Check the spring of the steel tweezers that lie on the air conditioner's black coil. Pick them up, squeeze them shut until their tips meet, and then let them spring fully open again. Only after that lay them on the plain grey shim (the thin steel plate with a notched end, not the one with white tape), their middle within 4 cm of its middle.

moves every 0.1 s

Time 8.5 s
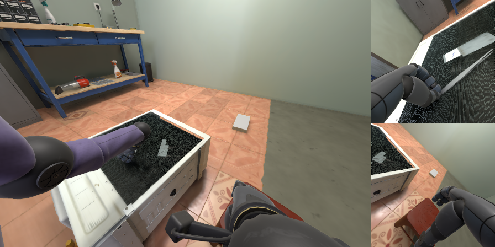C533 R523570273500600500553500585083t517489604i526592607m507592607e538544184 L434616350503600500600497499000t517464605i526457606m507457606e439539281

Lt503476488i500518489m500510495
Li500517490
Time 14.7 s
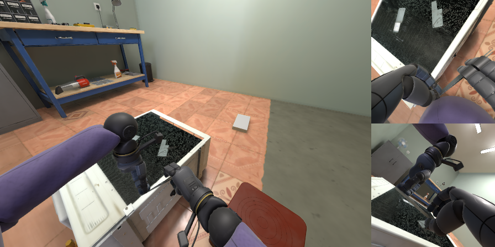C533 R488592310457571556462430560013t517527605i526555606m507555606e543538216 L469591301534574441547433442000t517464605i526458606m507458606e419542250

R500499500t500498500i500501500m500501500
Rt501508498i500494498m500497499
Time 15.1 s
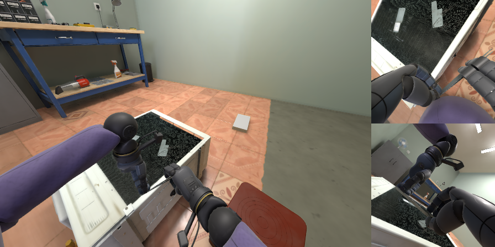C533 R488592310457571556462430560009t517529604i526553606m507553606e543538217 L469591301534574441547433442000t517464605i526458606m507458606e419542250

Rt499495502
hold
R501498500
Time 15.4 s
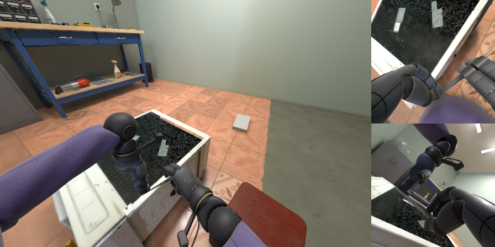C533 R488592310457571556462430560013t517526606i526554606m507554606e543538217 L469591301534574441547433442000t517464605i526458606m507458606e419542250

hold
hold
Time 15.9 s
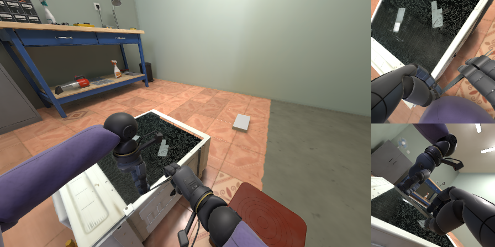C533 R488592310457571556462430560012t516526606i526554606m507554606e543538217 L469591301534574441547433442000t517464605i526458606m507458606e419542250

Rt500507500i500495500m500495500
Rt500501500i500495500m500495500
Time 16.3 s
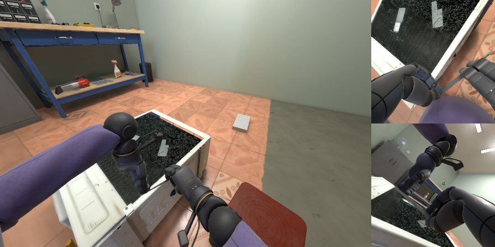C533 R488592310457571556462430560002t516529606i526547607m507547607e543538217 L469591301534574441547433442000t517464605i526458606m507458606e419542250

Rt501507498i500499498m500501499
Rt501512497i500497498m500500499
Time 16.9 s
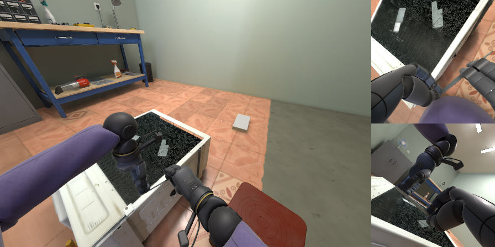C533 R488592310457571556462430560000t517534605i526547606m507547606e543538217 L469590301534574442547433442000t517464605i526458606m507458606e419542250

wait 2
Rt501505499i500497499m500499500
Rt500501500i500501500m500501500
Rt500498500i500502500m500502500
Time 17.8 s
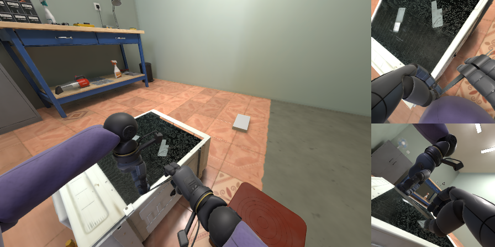C533 R488592310457571556462430560020t516522605i526558606m507558606e543538217 L469591301534574441547433442000t517464605i526458606m507458606e419542250

Rt500497500m500503500
hold
hold
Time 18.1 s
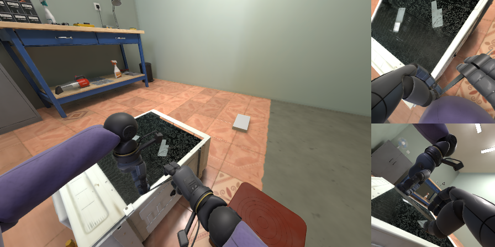C533 R488592310457571556462430560023t516521606i526559606m507559606e543538217 L469591301534574441547433442000t517464605i526458606m507458606e419542250

R503495497
R507489492
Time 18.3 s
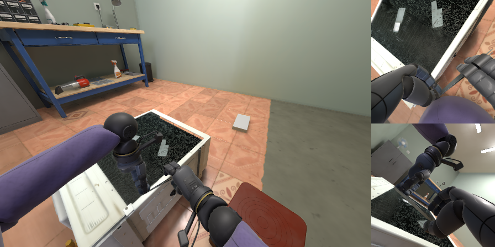C533 R488592310457571556462430560023t516521606i526559606m507559606e544538216 L469591301534574441547433442000t517464605i526458606m507458606e419542250

R512482485e530507481 L500499502501499501500
R515474479e539506476 L500499506502498502500
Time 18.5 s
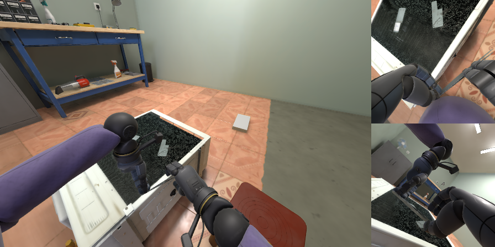C533 R491588307457571556462430560023t516521606i526559606m507559606e550540211 L469591301534574442547433442000t517464605i526458606m507458606e419542250

R519473476e540504474 L500500513504496504500
R522478476 L499502522507492508500
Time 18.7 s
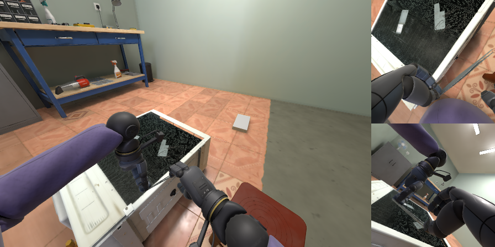C533 R495582302457571556462430560023t516521606i526559606m507559606e559541205 L469591304533577445551436442000t517464605i526458606m507458606e420542252

R527486478 L498504530509490510500
R530493479 L499504533510489511500e511502522
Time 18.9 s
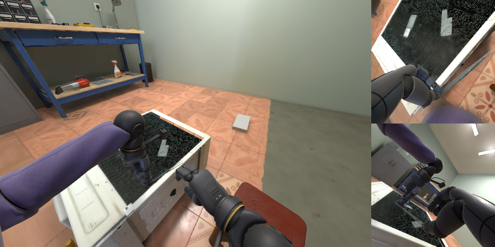C533 R499579298457571556462430560023t516521606i526559606m507559606e566541200 L468592309532581450558442442000t517464605i526458606m507458606e423543255

R529497481 L499505534511488511500e510500526
R523498486 L498505535511488512500e512499526
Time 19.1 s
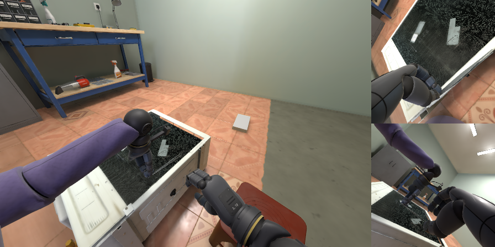C533 R507579292457571556462430560023t516521606i526559606m507559606e572540195 L468594319528588462569454444000t517464605i526458606m507458606e425543260

R515498491 L499504535511488512500e514499527
R506499496 L500505534511489511500e517498526
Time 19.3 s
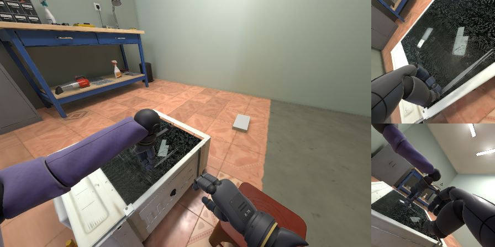C533 R511579290457571556462430560023t516521606i526559606m507559606e575539193 L468596327522593471578465448000t517464605i526458606m507458606e428543266

L499505534511489511500
L499504535511488511500
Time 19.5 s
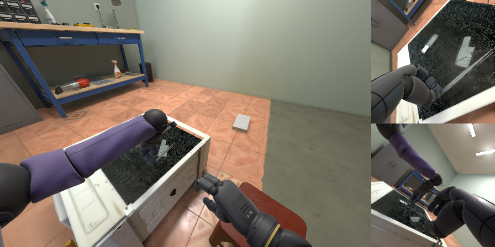C533 R511579290457571556462430560023t516521606i526559606m507559606e575539193 L467597335516597481585476452000t517464605i526458606m507458606e432542271

L500506533510489511500
L500507531510490510500
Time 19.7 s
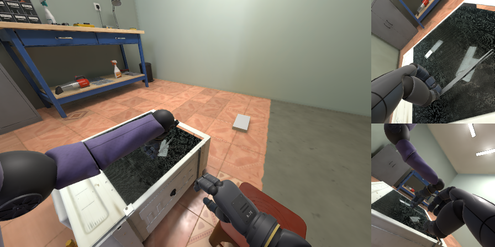C533 R511579290457571556462430560023t516521606i526559606m507559606e575539193 L467598341511599487589484457000t517464605i526458606m507458606e438541276

L499510526508491509500
L500514519506493506500
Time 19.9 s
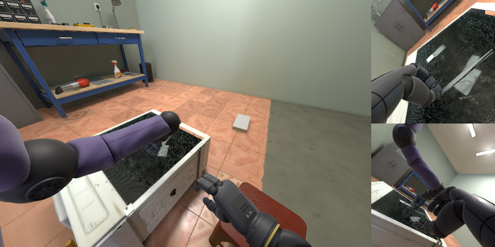C533 R511579290457571556462430560023t516521606i526559606m507559606e575539193 L467601349503600496594496465000t517464605i526458606m507458606e443539281

L500518512504496504500
L500521504
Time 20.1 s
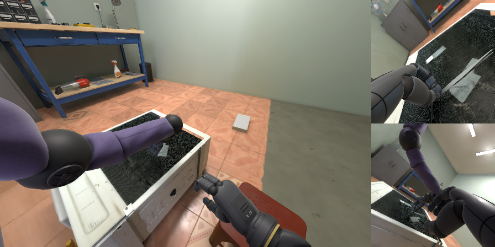C533 R511579290457571556462430560023t516521606i526559606m507559606e575539193 L467606352500600499595500468000t517464605i526458606m507458606e447538284

L500520500
R500499499 L499514499
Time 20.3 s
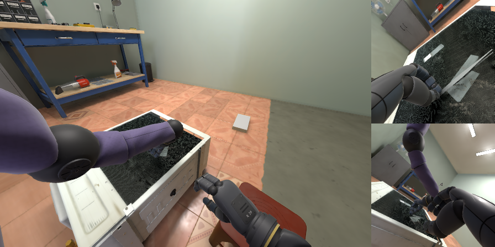C533 R511579290457571556462430560023t516521606i526559606m507559606e575539193 L467611352499600499595500468000t517464605i526458606m507458606e450537286

L500506499
L500501499
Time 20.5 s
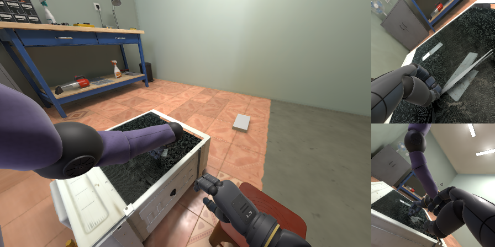C533 R511579290457571556462430560023t516521606i526559606m507559606e575539193 L467613352500600499595500468000t517464605i526458606m507458606e451536287

L500499499
hold
hold
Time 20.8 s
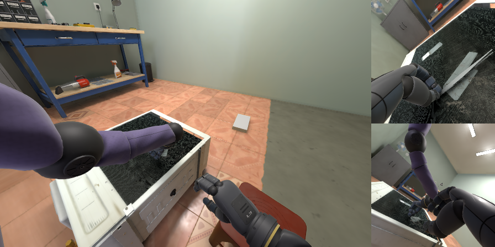C533 R511579290457571556462430560023t516521606i526559606m507559606e575539193 L467613352500600499595500468000t517464605i526458606m507458606e451536287

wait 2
L499500501
L498502502
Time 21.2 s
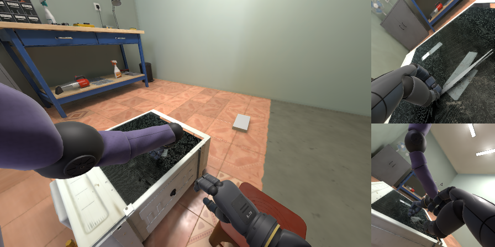C533 R511579290457571556462430560023t516521606i526559606m507559606e575539193 L467613352500600499595500468000t517464605i526458606m507458606e451536287

L498503502
L498503501
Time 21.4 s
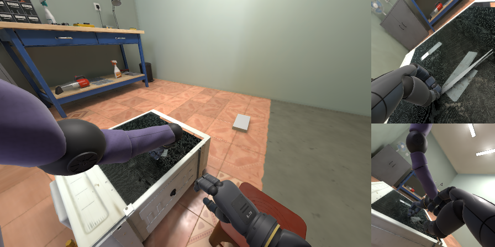C533 R511579290457571556462430560023t516521606i526559606m507559606e575539193 L466614353500600499595500468000t517464605i526458606m507458606e452535288

L499501500
L500500500
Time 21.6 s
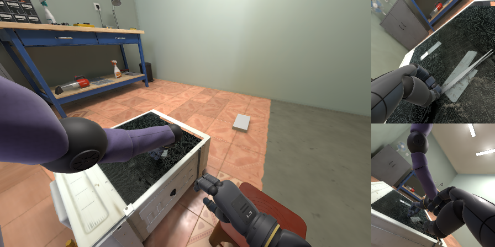C533 R511579290457571556462430560023t516521606i526559606m507559606e575539193 L466615353500600499595500468000t517464605i526458606m507458606e452535288

hold
hold
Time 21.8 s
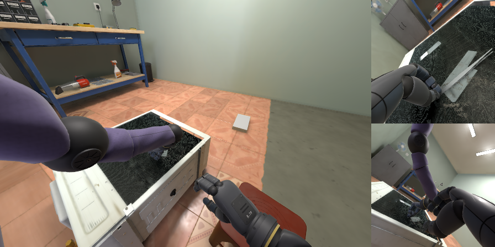C533 R511579290457571556462430560023t516521606i526559606m507559606e575539193 L466615353500600499595500468000t517464605i526458606m507458606e453535289

L499499499
hold
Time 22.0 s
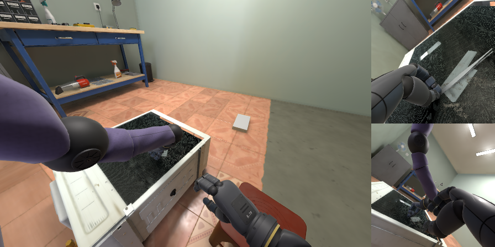C533 R511579290457571556462430560023t516521606i526559606m507559606e575539193 L466615353500600499595500468000t517464605i526458606m507458606e453535289

L500498499
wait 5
L499498499
Lt502483492i500510493m500504497
Lt501498498i500497498m500494500
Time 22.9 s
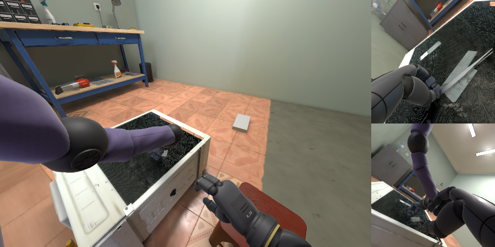C533 R511579290457571556462430560023t516521606i526559606m507559606e575539193 L466615353500600499595500468000t517464605i526458606m507458606e452535289

Lt500510500i500488500m500486501
Lt500512501i500487500m500488500
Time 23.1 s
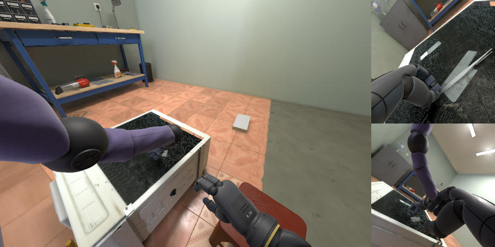C533 R511579290457571556462430560023t516521606i526559606m507559606e575539193 L466615353500600499595500468000t517464604i526453606m507453606e452535289

Li500491501m500491501
hold
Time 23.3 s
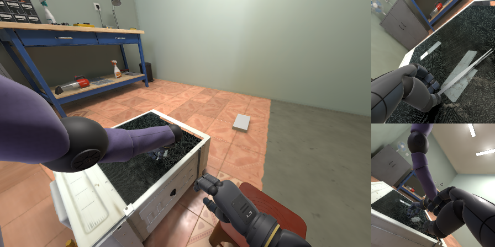C533 R511579290457571556462430560023t516521606i526559606m507559606e575539193 L466615353500600499595500468012t517473605i526445606m507445606e452535289

hold
hold
L500497500
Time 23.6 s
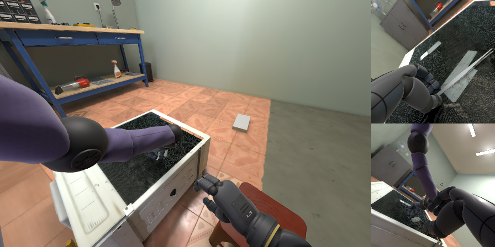C533 R511579290457571556462430560023t516521606i526559606m507559606e575539193 L466615353500600499595500468015t517475605i526445607m507445607e452535289

L500495499t500505500i500496500m500496500
L500489499
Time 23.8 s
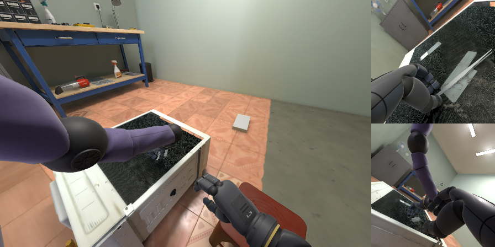C533 R511579290457571556462430560023t516521606i526559606m507559606e575539193 L466615353500600499595500468017t517476605i526444607m507444607e452535288

L499484499i500496500m500496500
L499473499
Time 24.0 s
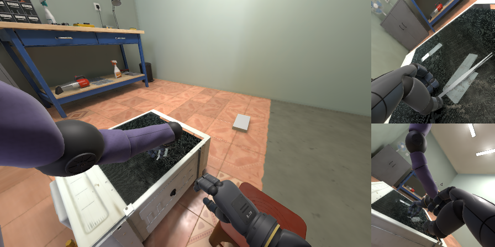C533 R511579290457571556462430560023t516521606i526559606m507559606e575539193 L466612353500600499595500468023t517479605i526441607m507441607e450536287

L499462499
L499456499
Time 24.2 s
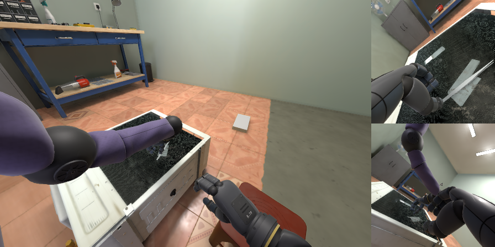C533 R511579290457571556462430560023t516521606i526559606m507559606e575539193 L466604353500600499595500468024t517480605i526440607m507440607e447537285

L500457499
L500467499
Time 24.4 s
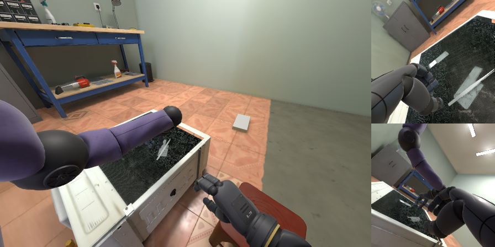C533 R511579290457571556462430560023t516521606i526559606m507559606e575539193 L466597353500600499595500468024t517480605i526440607m507440607e444538283

L500478499
L500488500
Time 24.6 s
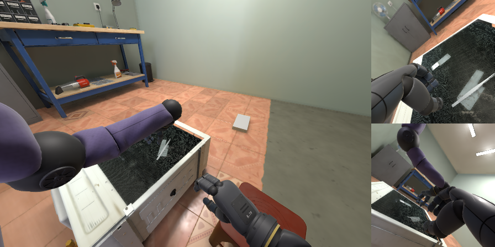C533 R511579290457571556462430560023t516521606i526559606m507559606e575539193 L466591353500600499595500468024t517480605i526440607m507440607e443538283

hold
hold
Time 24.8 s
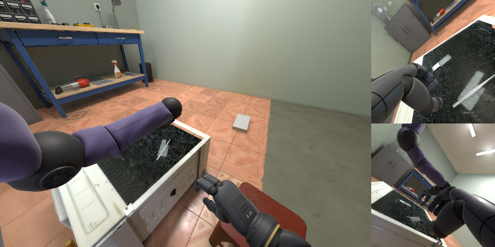C533 R511579290457571556462430560023t516521606i526559606m507559606e575539193 L466589353500600499595500468024t517480605i526440607m507440607e443538283

hold
hold
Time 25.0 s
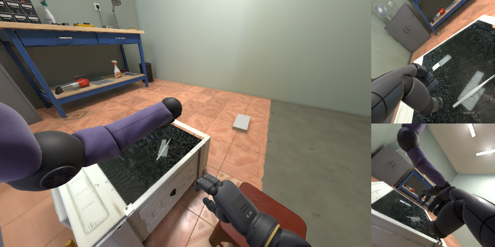C533 R511579290457571556462430560023t516521606i526559606m507559606e575539193 L466589353500600499595500468024t517480605i526440607m507440607e443538283

hold
hold
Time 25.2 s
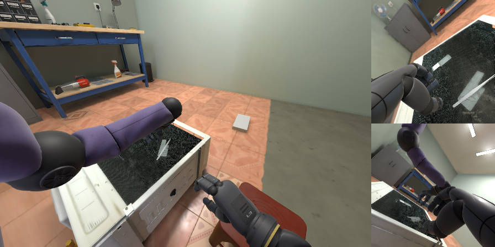C533 R511579290457571556462430560023t516521606i526559606m507559606e575539193 L466589353500600499595500468024t517480605i526440607m507440607e443538283

hold
hold
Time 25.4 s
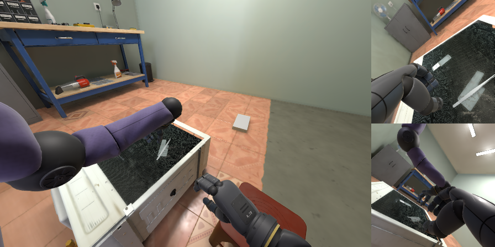C533 R511579290457571556462430560023t516521606i526559606m507559606e575539193 L466589353500600499595500468024t517480605i526440607m507440607e443538283

done
